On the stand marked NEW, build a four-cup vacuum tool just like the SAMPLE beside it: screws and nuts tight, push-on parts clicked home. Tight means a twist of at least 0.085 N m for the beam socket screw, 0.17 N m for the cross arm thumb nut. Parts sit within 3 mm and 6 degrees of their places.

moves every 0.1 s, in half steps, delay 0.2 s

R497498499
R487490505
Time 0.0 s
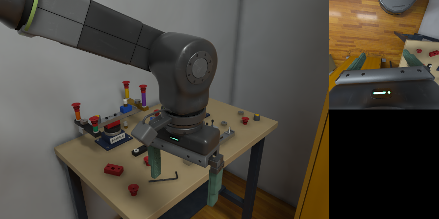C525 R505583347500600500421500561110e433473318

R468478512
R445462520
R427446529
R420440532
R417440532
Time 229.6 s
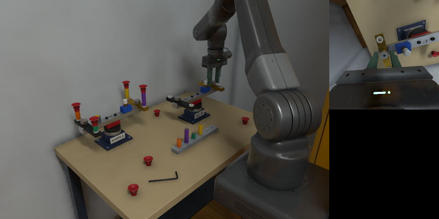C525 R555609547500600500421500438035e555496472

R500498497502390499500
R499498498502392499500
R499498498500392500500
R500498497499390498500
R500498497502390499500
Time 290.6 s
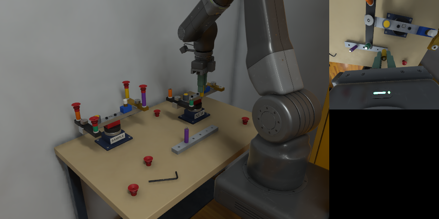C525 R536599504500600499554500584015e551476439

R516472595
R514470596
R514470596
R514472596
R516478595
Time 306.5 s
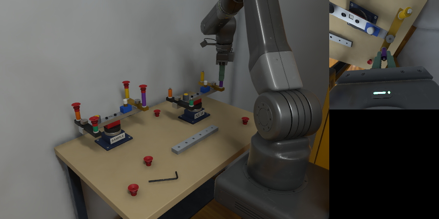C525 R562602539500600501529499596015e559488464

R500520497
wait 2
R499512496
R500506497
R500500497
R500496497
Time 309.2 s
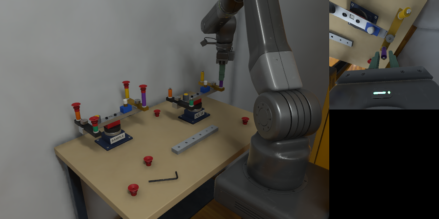C525 R562600539500600500529500596027e560488463

R445484416500486500500
R442506411500486500500
R441516407500486500500
R441516407500486500500
R442514408498486501500
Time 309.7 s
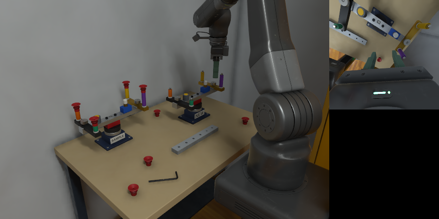C525 R551593522500600500519500598047e557479448

R441514410498486501500
R441516410500484500500
R441516410501484502500
R441516410500486503500
R442516408498486501500
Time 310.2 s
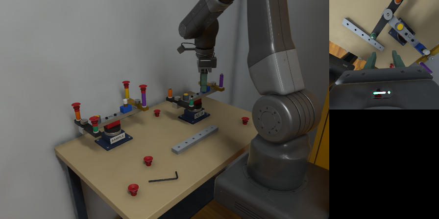C525 R535597498501600500505500600047e552474434

R441516410498486501500
R441516410498486501500
R441516410498486501500
R441516410498486501500
R441516410498486501500
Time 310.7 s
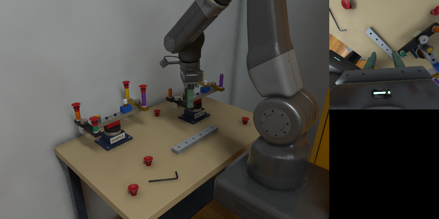C525 R518602473500600500491500600047e547471423

R441516410500486500500
R441516410498486501500
R439516411498484501500
R440516412498484501500
R441516410498486501500
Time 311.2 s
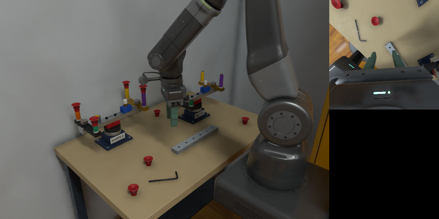C525 R502606449501600500478500598047e540471413

R441516410498486501500
R439516411498486501500
R439518411498486501500
R440520412498486501500
R445534419498486501500
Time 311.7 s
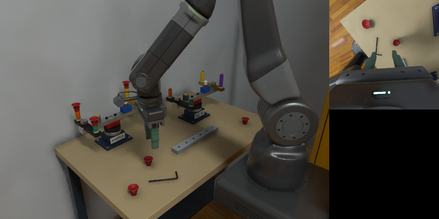C525 R486611424501600501465500594047e530474403

R453546433498486501500
R471552461
R490548487498496501500
R499528498
hold
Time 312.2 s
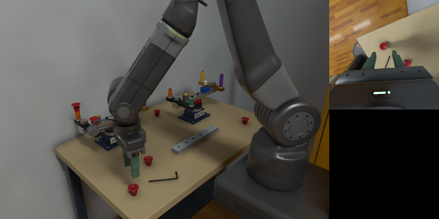C525 R474621405501600501454500589047e516481393

hold
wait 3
R502500503
R504500505
hold
hold
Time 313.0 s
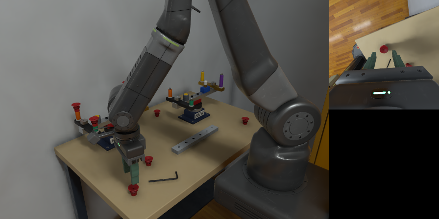C525 R473625405500600500453500588047e513483393

R502500499
R504514499
R504530499
R504546499
R504554499
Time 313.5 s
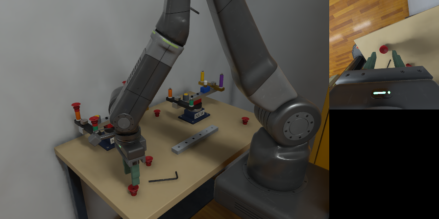C525 R474627405500600500453500588047e512484393

R503546500
R503530500
R503512500
R503502500
hold
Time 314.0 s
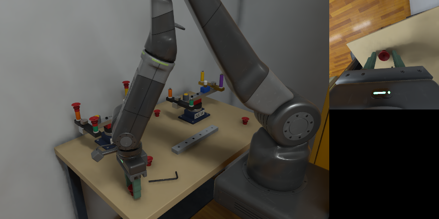C525 R474638405500600500453500588047e502492392

R501500502500500500460
R500500500500500500460
R502500499501500502460
R503500500
R503500500498500501470
hold
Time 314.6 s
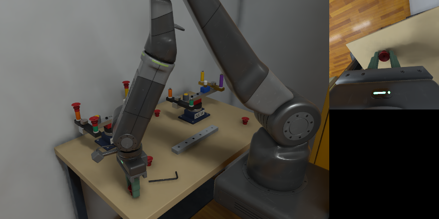C525 R474639405500600501453499588028e501492392

R501500502500500500500
hold
hold
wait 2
R503474500
R506450508
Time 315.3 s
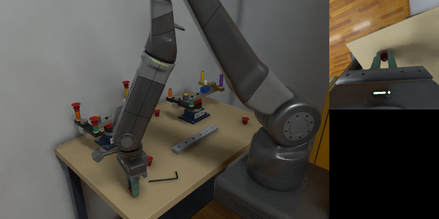C525 R474639405500600500453500588019e501492392

R525442537
R541450569
R549456586
R553460588
R553462588
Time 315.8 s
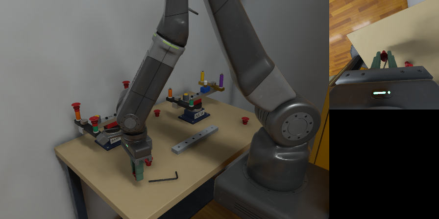C525 R478628413499600500453500588019e512484398

R554462590
R552462591
R554462590
R553460588
R553460588
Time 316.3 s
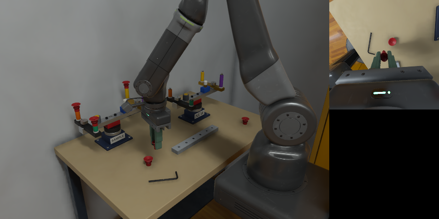C525 R492617437499600499453500588019e526477411

R552462591
R552462591
R552462591
R551460589
R551460589
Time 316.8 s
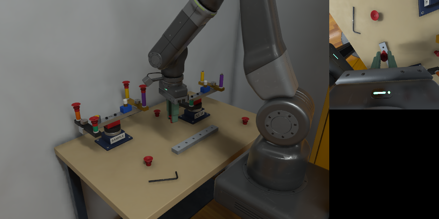C525 R506607461499600499453500588019e540473420

R551462589
R551464589
R549470583
R534494557
R516520528
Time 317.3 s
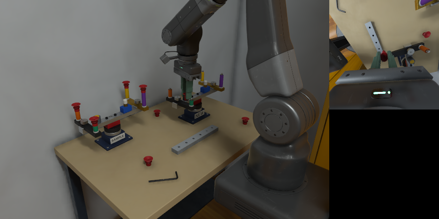C525 R520597485499600500453500588019e548472427

R504520509
hold
hold
hold
hold
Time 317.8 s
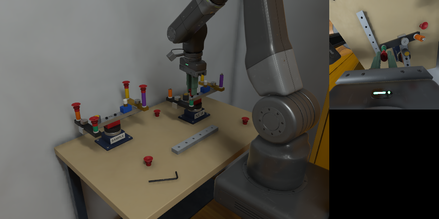C525 R525598493500600500453500588019e548474432

hold
R500500497
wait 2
R500498497
hold
R499502498
R499510498504500502500
R499516498
R499514498503500500500
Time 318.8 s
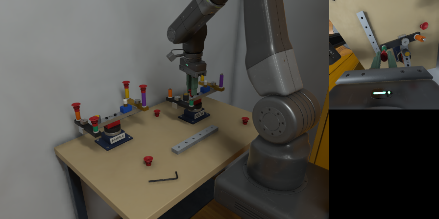C525 R524599493499600500453500588019e548474432

R500512500
R502512499
R502514499
R502518499
R502522499
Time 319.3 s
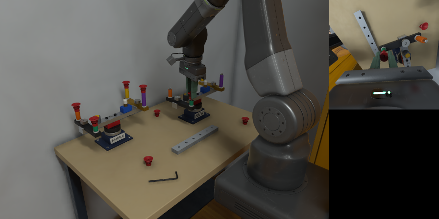C525 R524602493499600502453497588022e547474433

R500518497
R500520497
hold
hold
R500512497
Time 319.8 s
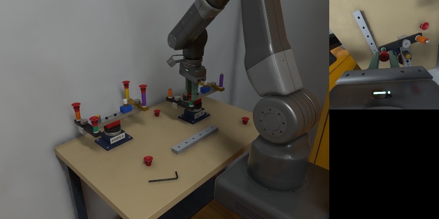C525 R524603493499600503453497588028e546475435

R500504497
R500500497
R500494497500500500500
hold
hold
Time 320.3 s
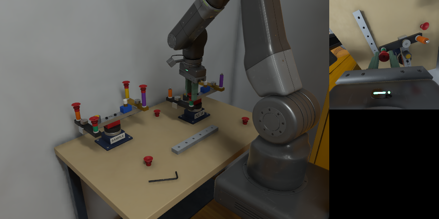C525 R524603493499600503453497588028e546475434

R500498497500500500500
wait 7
R500498497500500500515
hold
hold
hold
hold
R500484497
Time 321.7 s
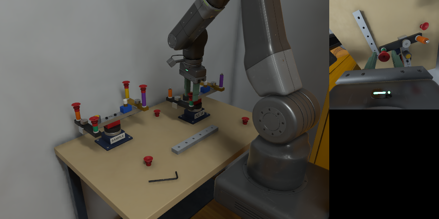C525 R524603493498600503453496588044e546475434

R498460494
R481464471499496498500
R459496441497492500503
R443524423497490500500
R439534421500488500500
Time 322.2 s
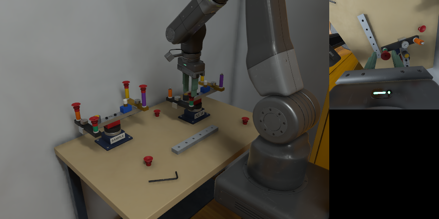C525 R521598489499600503451497587044e548473429

R439536421500488500500
R439536421497490500500
R440536420497490500500
R439538421498488501500
R438538419498488501500
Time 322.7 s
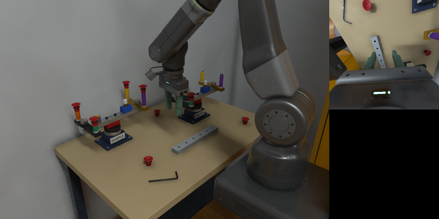C525 R504607467500600501443499582047e539474423

R439536421498490501500
R442536421497490500500
R440538422497488500500
R454542442498490501500
R477544469
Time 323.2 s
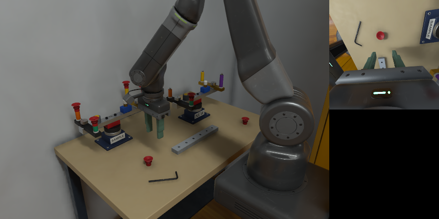C525 R488617446501600500435500576047e525478417

R494532489
R500514497
hold
hold
hold
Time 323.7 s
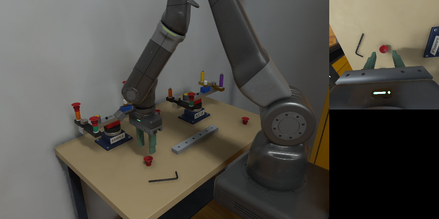C525 R483625440500600500432500574047e515483414

hold
hold
R504498502
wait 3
R502516499
R503532498
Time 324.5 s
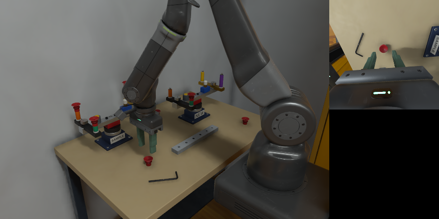C525 R483625440500600500432500574047e515483414

R503548498
R504554499
R503546500
R503530500500498500460
R502514499500498500460
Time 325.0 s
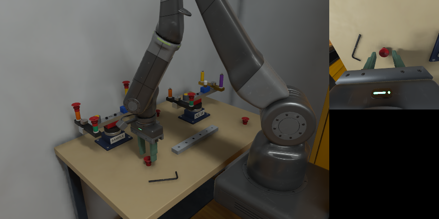C525 R483634440500600500432500574047e507489417

R502504499500500500460
hold
R503500500500500500469
hold
hold
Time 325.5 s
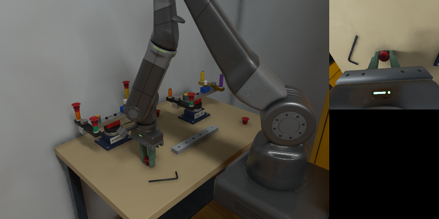C525 R483639440500600500432500573027e503492418

hold
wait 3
R503476500
R502450503
R508432521
R515426544
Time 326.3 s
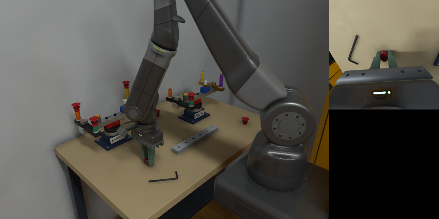C525 R483637440501600500432500573020e505491417

R520432567
R524446582
R525454588
R527456590
R528456589
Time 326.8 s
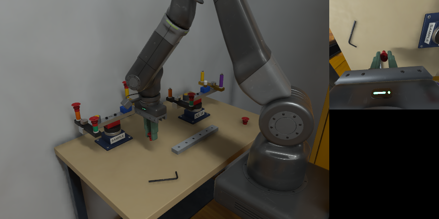C525 R487620453500600499432501573020e521481421

R528456589
R527456590
R525456588
R525456588
R525456588
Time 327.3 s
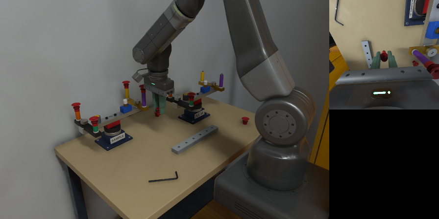C525 R494608478500600499432501573020e530479430

R525458588
R527458587
R527458587
R525464581
R516492553
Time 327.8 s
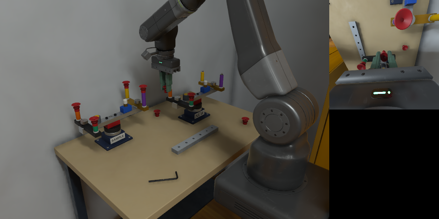C525 R501596502500600499432501573020e536480439

R507518522
R501520504
hold
hold
hold
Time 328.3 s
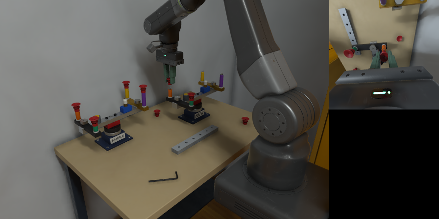C525 R504595515501600500432501573022e536483446

hold
hold
hold
R500498497
hold
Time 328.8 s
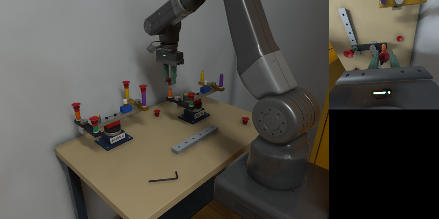C525 R504595515500600500432500573029e536483446

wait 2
R500508497504502502500
R500516497505502504500
R500516497505500504500
R502514499
R502512499
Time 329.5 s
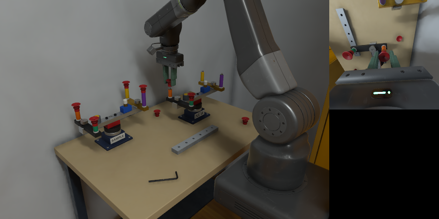C525 R504597514499600502432498574030e536483446

R502510499
R500510497
R500512497
R500516497
R500520497
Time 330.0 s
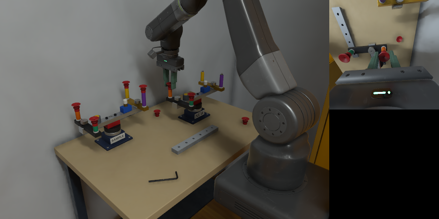C525 R504600514498600503432497573031e535484447

R500520497
hold
hold
R500512497
R500506497
R500500497
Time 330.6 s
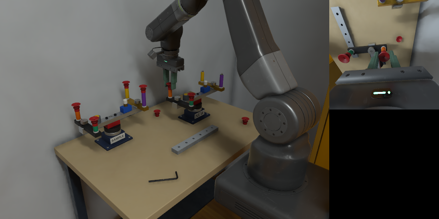C525 R504600514498600504432496573031e535484447

R500496497
R500494497
hold
hold
R500498497
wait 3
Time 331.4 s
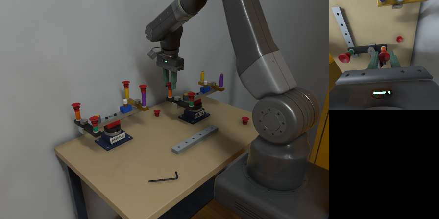C525 R504600515498600503432497574031e535484447

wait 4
R500498497500500500513
hold
hold
hold
R502494499
R502474499
R498458501500496500500
R480464517500482500500
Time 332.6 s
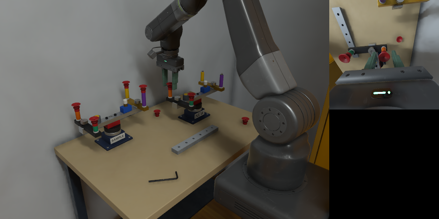C525 R504600514499600503432497573044e535484446

R463482535500472500503
R456500545499468498500
R458510544499466498500
R461526539500466500500
R467538532500466500500
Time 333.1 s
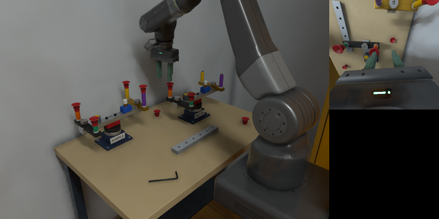C525 R498594521499600502420498560044e533486449

R476550525500466500500
R486558515500466500500
R495564506500466500500
R498564501499466498500
R499564498499468498500
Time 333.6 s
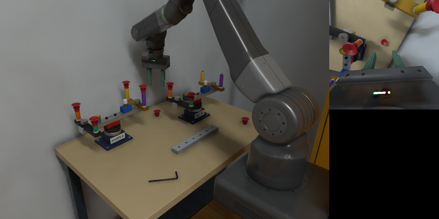C525 R490605529499600501405499532047e525497458

R500560497500470500500
R502552499500480500500
R502540499
R502522499
hold
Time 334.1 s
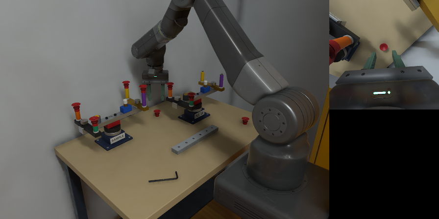C525 R489622530500600500400500505047e520505464

hold
R500498497
R500502497
R502516496502498499500
R503532498
R502546499
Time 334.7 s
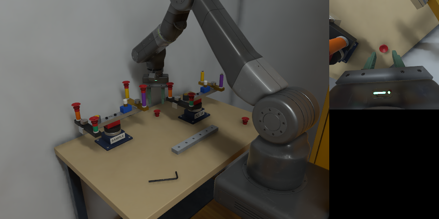C525 R489625530500600500400500504047e519507465

R502552499
R500544497
R500528497
R502512499
hold
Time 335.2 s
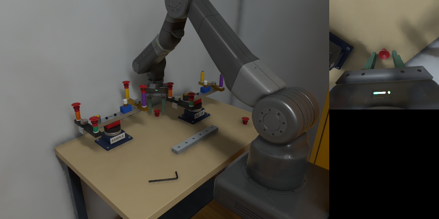C525 R489637529500600500400500504047e516513469

R502498499501500502460
R500498497501500502460
R500498497500500500460
hold
R500500500500500500460
